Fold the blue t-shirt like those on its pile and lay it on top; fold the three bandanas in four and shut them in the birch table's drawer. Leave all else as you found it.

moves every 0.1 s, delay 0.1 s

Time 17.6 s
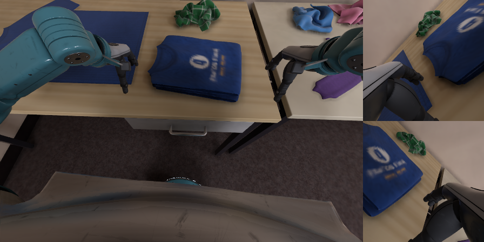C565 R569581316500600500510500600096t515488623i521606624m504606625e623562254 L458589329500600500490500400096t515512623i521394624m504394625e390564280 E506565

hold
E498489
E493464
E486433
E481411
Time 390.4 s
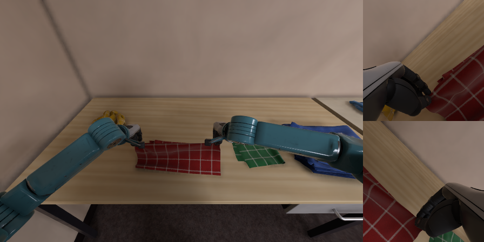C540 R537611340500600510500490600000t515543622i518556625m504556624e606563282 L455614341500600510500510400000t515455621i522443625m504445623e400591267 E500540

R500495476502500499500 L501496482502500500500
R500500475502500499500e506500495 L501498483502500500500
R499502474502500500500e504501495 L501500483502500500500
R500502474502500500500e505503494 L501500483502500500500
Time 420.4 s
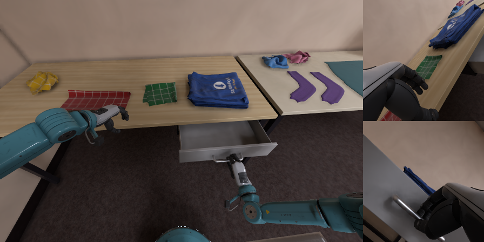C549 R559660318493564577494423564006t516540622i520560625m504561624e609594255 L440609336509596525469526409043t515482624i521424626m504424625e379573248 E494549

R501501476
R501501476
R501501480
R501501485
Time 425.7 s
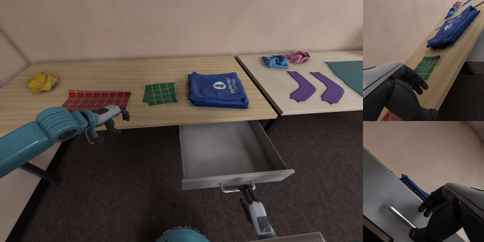C549 R562651281493566575494424565037t515521624i521572626m504573625e618589243 L441609335509597523465525410043t515482624i521424626m504424625e379573249 E494549

R498457506495497499500t500498500i500502500m500502500 L502500498
R497459512495496499500 L502500498500502500500
R495462517494495499500 L503501497500503500500
R491470527493494499500m500501500 L505500496499504501500
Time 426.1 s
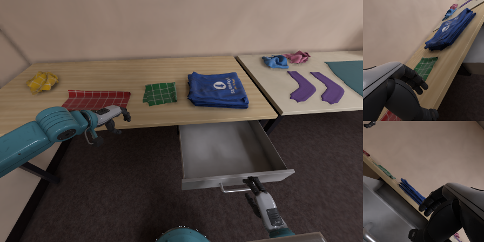C549 R561634285490572569489431571040t515519624i521574626m504574625e627575244 L442609335509597523463524411043t515482624i521424626m504424625e379572248 E494549

R487477535491492498500t500499500i500501500 L507500495498506501500
R485481539490492497500 L508500495498507501500
R485481540490492497500t500499500i500501500m500501500 L508501495499507500500
R485481540490492498500 L508501494499507500500
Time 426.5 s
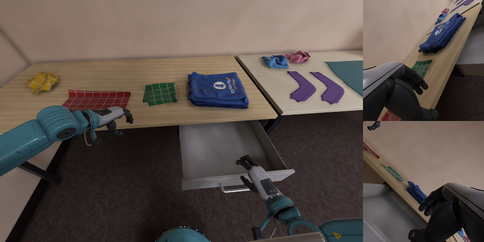C549 R554625302486582555477443579042t515518624i521575626m504575625e630565249 L446609332510598519453522414043t515482624i521424626m504424625e379572250 E494549

R485481540490492498500t500499500i500501500m500501500 L508500494498507501500
R485482540490492498500e498486520 L508500494498507501500
R485483539490491497500 L508500494499507501500
R482486532491490497500 L511501493499509501500
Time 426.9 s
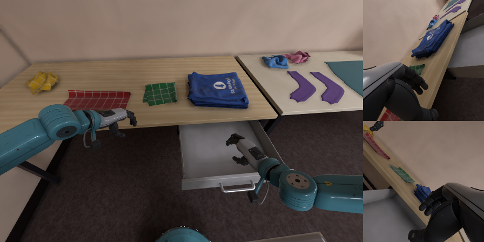C549 R548618316484589543467455583043t515518624i521576626m504576625e630560257 L449609330510598516446519418043t515482624i521424626m504424625e379571251 E494549

R479489523493488497500 L515501491498510501500
R477493517494486496500 L518501489498511501500
R476494515494485496500 L519500489498511501500
R475495514494485496500 L519500489498511502500
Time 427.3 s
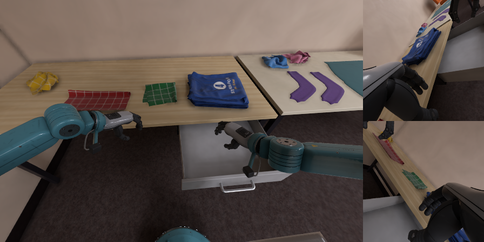C549 R539615324482594530449465578043t515518624i521576626m504576625e626558266 L456610325511599512433517427043t515482624i521424626m504424625e381571253 E494549

R475495513494484496500 L519500488498511502500
R475495513495484496500 L520501488499512501500
R475495513495485496500 L520501488499512501500
R475496514494485495500e477480533 L519501489498511502500
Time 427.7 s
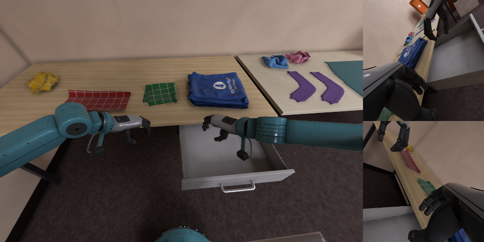C549 R527613330483597517428475565043t515518624i521576626m504576625e619554278 L465610320510599508420513441043t515482624i521424626m504424625e384572257 E494549

R475496513494484495500e475474533 L519500489498511502500
R475496511496484496500e473474530 L520501489498512501500
R475497508497485496500e471477527 L520501489499513501500
R475498504497485495500e469479525 L521500489499513502500
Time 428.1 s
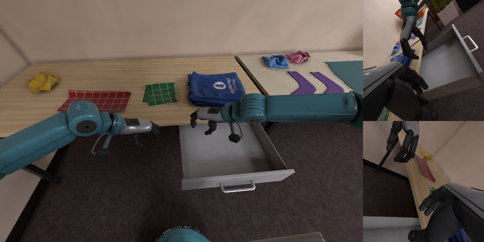C549 R516612334487599508414484548043t515518624i521576626m504576625e608544291 L473610315509600505411510456043t515482624i521424626m504424625e388572262 E494549

R475499502498484495500 L522501490499513503500
R476500501498484495500 L522501490499513502500
R476500500498484495500 L522501490499514502500
R475499500499484495500 L522501490499514502500
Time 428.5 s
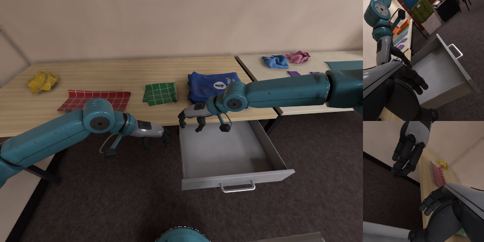C549 R508611334492600504405491530043t515518624i521576626m504576625e595539299 L481611311506600502404506472043t515482624i521424626m504424625e394573269 E494549

R475500500499484495500 L522500490500514502500
R475500500499484495500 L522501489500513502500
R476500500498484495500 L521501490499513502500
R480500500499487496500 L517500492499511502500
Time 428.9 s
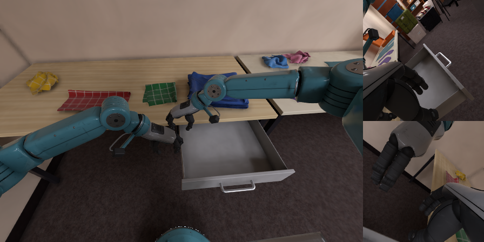C549 R497611334499600500400499507043t515518624i521576626m504576625e583543304 L490611307503600501400503491043t515482624i521424626m504424625e402574275 E494549

R485500500500491497500 L513500494500508501500
R492500500500495498500 L507500497500504501500
hold
R500500500
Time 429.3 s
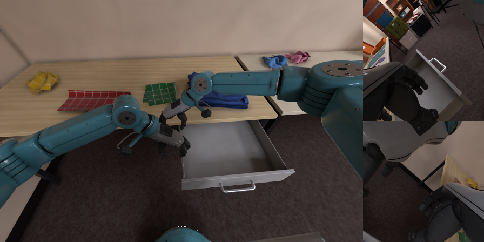C549 R493611334502600500400502498043t515518624i521576626m504576625e578545305 L494611305501600500400501499043t515482624i521424626m504424625e405574277 E494549

hold
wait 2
B501501500
B503507500
B506519499
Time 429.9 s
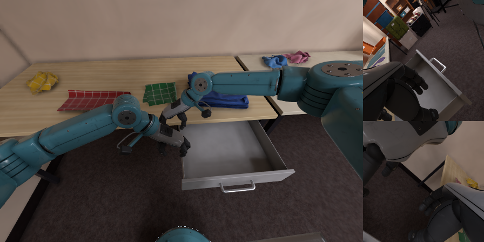C549 R493611334502600500400502498043t515518624i521576626m504576625e577545306 L494611305501600500400501498043t515482624i521424626m504424625e404574277 E494549

B510532499
R497500500500500500500 B515544499
Re500497500 B518552499
B519556498
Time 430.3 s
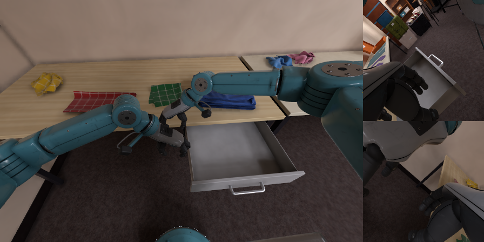C549 R493611334501600500400501498043t515518624i521576626m504576625e578544305 L494611305501600500400501498043t515482624i521424626m504424625e405574277 E494549

B520557498
B519556498
B517551498
B514542498
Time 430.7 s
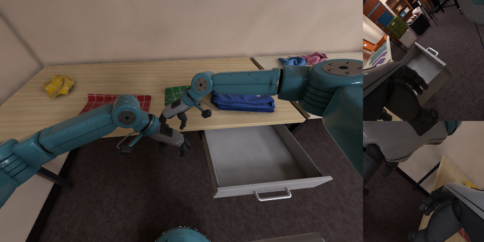C549 R494611334502600500400502498043t515518624i521576626m504576625e575544306 L494611305501600500400501498043t515482624i521424626m504424625e403574278 E494549

B511531499
B507519500
R502500500 B503507500
B505504500
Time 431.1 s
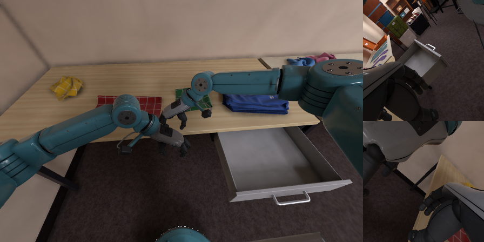C549 R494611334502600500400502498043t515518624i521576626m504576625e578544305 L494611305502600500400502498043t515482624i521424626m504424625e406574277 E494549

B512508500
B521515500
B529522500
B535527500
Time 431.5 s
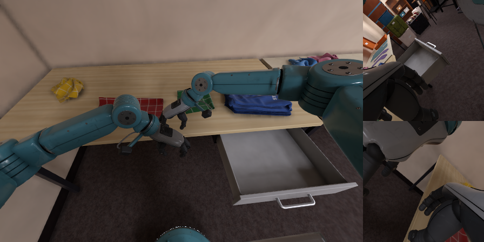C549 R494611334502600500400502498043t515518624i521576626m504576625e578544305 L494611305501600500400501498043t515482624i521424626m504424625e405574277 E494549

L500500500 B541532500
B546535500
B550538500
B552540500
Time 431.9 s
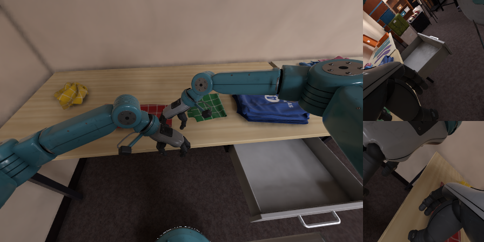C549 R494611334502600500400502498043t515518624i521576626m504576625e578544305 L494611305501600500400501498043t515482624i521424626m504424625e405574277 E494549

B553541500
B554541500
B553540500
B551539500
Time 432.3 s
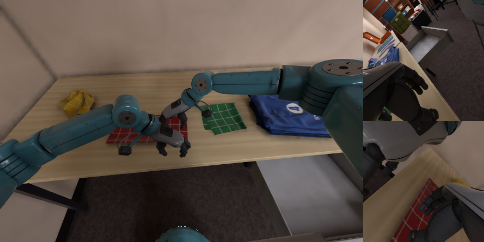C549 R494611334502600500400502498043t515518624i521576626m504576625e575544308 L494611305501600500400501498043t515482624i521424626m504424625e403574280 E494549

B548537500
B544533500
B539529500
B533525500
